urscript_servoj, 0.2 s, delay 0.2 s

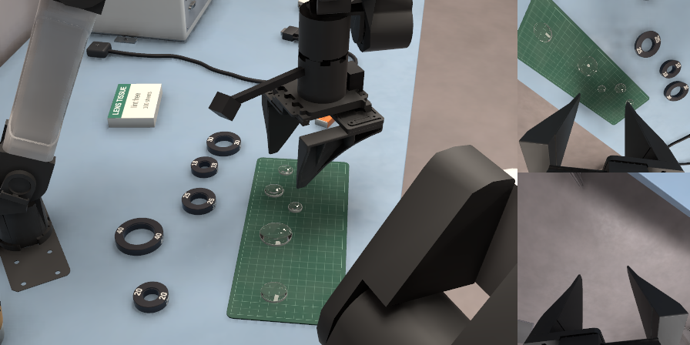R joints 0 24 76 79 89 1, 396 -294 116, 0 2 -100, 1 100 2, 75. L joints 18 24 85 71 90 16, 373 185 81, 0 0 -100, 3 100 0, 75. Camera 30 -460 626, 34 72 -61, 90 -44 -2
servoj([0.0062, 0.4204, 1.3334, 1.3851, 1.5516, 0.0157]) # right
rq_move(0) # right
servoj([0.3120, 0.4106, 1.4889, 1.2461, 1.5674, 0.2850]) # left
rq_move(0) # left

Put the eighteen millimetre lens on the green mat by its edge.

servoj([0.3111, 0.3323, 1.4593, 1.3576, 1.5674, 0.2818]) # left
